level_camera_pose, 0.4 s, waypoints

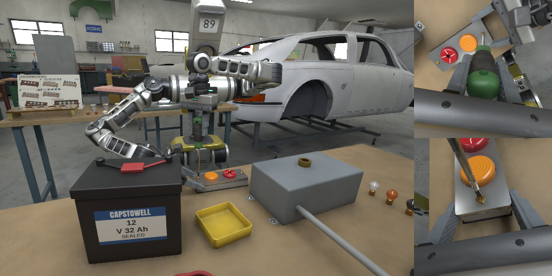R -26 398 661, 80 54 25, 30 0 -95, 71. L -23 214 664, 1 100 -1, -88 1 47, 34. Base. Camera 426, 1 34 94, 100 -2 0
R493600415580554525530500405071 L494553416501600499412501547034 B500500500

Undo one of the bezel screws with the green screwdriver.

R493600415580554525530500405060 L495553416500600499484501599001
